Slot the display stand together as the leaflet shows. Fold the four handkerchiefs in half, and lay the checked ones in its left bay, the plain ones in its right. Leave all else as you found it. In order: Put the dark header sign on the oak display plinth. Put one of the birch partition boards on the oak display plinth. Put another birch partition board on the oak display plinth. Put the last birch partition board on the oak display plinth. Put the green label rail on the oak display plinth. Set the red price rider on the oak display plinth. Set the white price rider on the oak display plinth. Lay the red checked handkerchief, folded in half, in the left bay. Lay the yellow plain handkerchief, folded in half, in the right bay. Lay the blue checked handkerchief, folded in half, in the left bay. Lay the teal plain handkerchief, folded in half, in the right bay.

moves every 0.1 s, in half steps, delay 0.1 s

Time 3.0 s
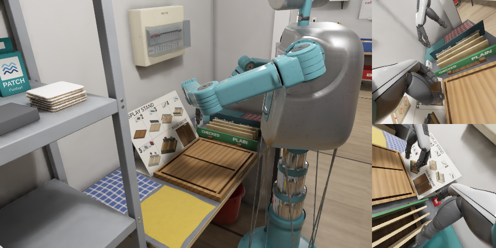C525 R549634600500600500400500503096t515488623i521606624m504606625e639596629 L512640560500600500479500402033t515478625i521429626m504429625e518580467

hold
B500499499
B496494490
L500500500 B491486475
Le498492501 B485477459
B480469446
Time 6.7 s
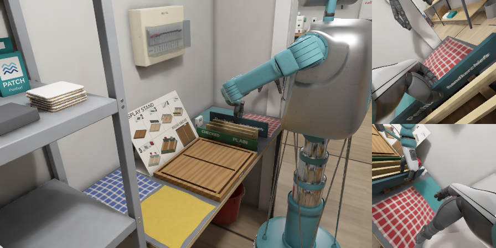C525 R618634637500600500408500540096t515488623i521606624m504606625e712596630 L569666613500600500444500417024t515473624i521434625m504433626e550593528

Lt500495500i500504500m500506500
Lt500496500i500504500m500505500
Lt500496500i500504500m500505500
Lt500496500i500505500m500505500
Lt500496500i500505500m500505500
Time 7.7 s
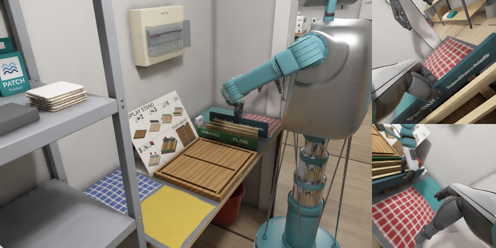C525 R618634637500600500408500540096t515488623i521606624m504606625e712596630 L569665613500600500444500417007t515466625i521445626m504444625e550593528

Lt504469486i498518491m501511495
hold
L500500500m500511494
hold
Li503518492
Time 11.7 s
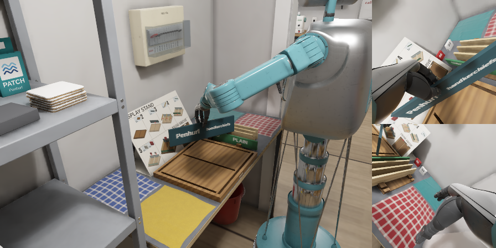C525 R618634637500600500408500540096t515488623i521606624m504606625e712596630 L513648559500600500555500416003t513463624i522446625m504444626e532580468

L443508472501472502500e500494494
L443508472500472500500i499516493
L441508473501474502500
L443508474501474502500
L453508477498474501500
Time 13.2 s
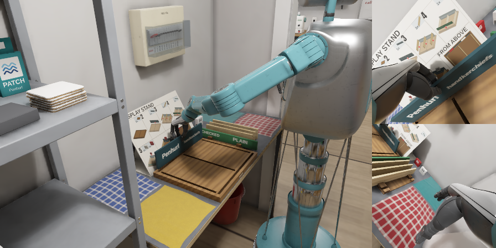C525 R618634637500600500408500540096t515488623i521606624m504606625e712596630 L488659549499600500582501443003t514463624i523445625m504444626e533584471

hold
L500500500
hold
L500502500501498502500
L499502498503496503500
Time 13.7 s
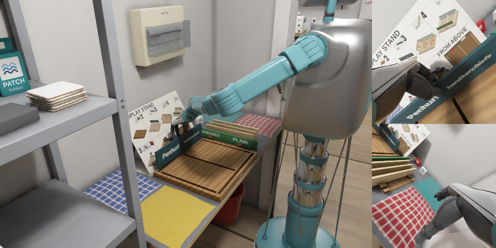C525 R618634637500600500408500540096t515488623i521606624m504606625e712596630 L488659549498600500583502444003t515463624i523445625m504444626e533584471

L501502497503496503500
L501504497503496503500
L499504498503496503500t505472488i497516493m501513493
L500502500
L500502500501498502500
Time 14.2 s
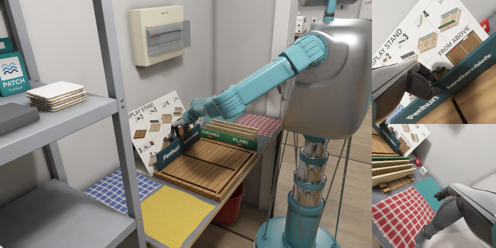C525 R618634637500600500408500540096t515488623i521606624m504606625e712596630 L488660548496600503584505446003t515463624i522445625m504445626e534586470

L500502500501498502500
L500502500501498502500i498518491
L500502500501498502500
hold
hold
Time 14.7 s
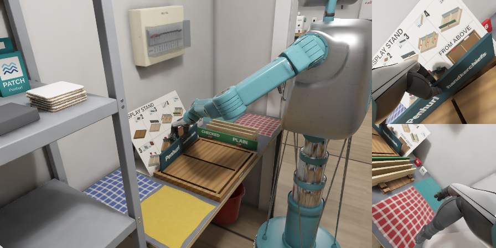C525 R618634637500600500408500540096t515488623i521606624m504606625e712596630 L488660548494600504585507448003t515463624i517445624m504445625e534586470

hold
hold
hold
Lt504472487i503519492m501511494
hold
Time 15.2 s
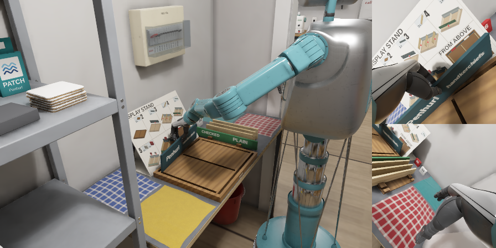C525 R618634637500600500408500540096t515488623i521606624m504606625e712596630 L488660548494600504585507448003t515463624i517445625m504446625e534586470

hold
hold
Lt502472487i501518491
hold
hold
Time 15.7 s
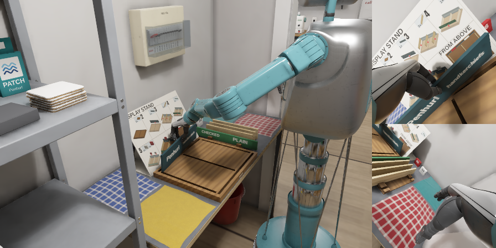C525 R618634637500600500408500540096t515488623i521606624m504606625e712596630 L488660548494600504585507448003t515463624i516445624m504446625e534586470

L499500498i503519491
Lt502476490i503517493m500510495
Lt500480492i502513495m500508495
L501500502500502500500t499482493i501510496m500507496
L500500500499504498500t499484494m501506497
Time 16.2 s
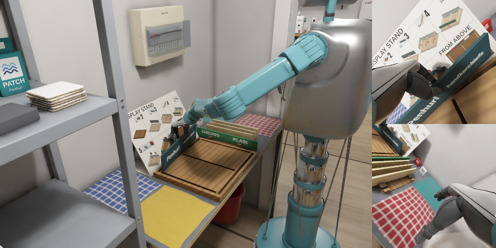C525 R618634637500600500408500540096t515488623i521606624m504606625e712596630 L488660548494600504585507448003t515464624i520445625m504446625e534586470

L500500500499504498500t499485495i500508497
L500500500499504498500t499486495i499507497m501505497
L500500500499504498500t499487496m500505498
L497500499499506498500
Lt498488496
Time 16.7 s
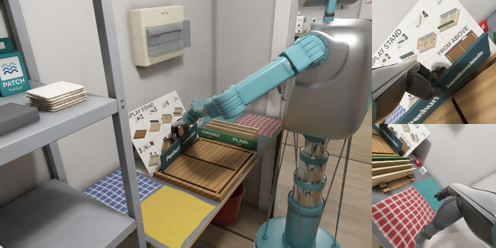C525 R618634637500600500408500540096t515488623i521606624m504606625e712596630 L488660548496600503583505444004t515464625i521444625m504446625e534585470

L500500500498504501500i500507498
L500500500497504499500
L500500500499504498500
hold
L500500500500502500500
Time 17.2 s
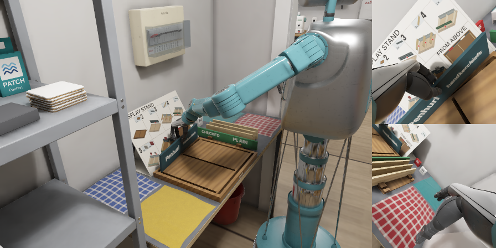C525 R618634637500600500408500540096t515488623i521606624m504606625e712596630 L488660548497600502581504442004t515464624i522444625m504446625e533585470

hold
hold
hold
hold
Lt498489496
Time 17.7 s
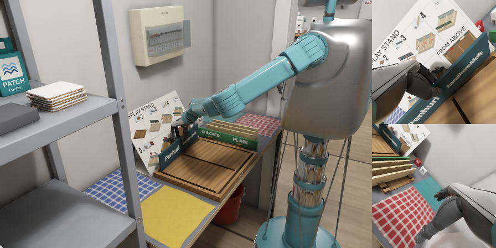C525 R618634637500600500408500540096t515488623i521606624m504606625e712596630 L488660548497600502581504441004t515464624i522444625m504446625e533585470

hold
hold
Lm501504498
hold
hold
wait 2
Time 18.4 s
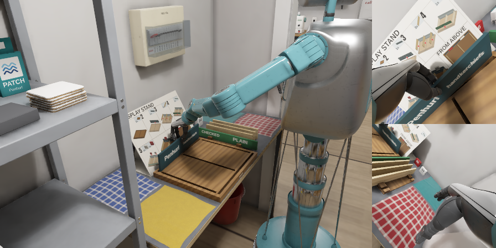C525 R618634637500600500408500540096t515488623i521606624m504606625e712596630 L488660548497600502581504441004t515464624i522444625m504445625e533585470

hold
hold
hold
hold
hold
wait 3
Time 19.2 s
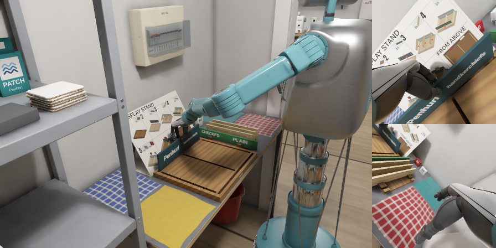C525 R618634637500600500408500540096t515488623i521606624m504606625e712596630 L488660548497600502581504441004t515464624i522444625m504445625e533585470

hold
hold
Lt500489497m500506497
hold
hold
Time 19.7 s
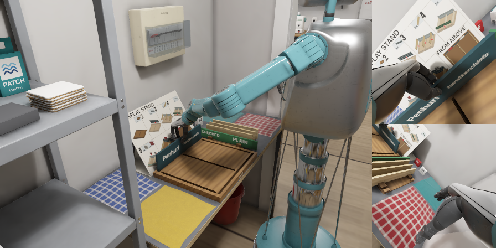C525 R618634637500600500408500540096t515488623i521606624m504606625e712596630 L488661548497600502581504441005t514464625i522445625m504445625e533585470

hold
hold
hold
hold
hold
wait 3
